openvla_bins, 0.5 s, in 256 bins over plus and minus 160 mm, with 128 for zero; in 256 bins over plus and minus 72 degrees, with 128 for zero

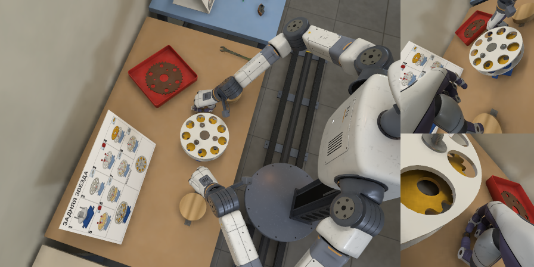R 10 -102 1451, -4 34 94, -100 -3 -3, 2, tips 18 34 106, 19 58 108, 7 43 69, -10 40 62, -21 40 56. L 17 174 1137, -4 35 94, 53 80 -28, 49, tips 15 -3 124, 15 -91 125, 6 -44 74, -10 -40 66, -22 -39 60. Base. Camera 1321, 4 -35 -94

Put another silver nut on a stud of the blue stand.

129 117 100 128 128 128 0 128 128 128 128 128 128 128 128 125 128 129 126 127 129 125 128 128 128 128 128 128 130 128 128 128 128 128 128 128 128 128 128 128 128 128 128 128 128 128 128
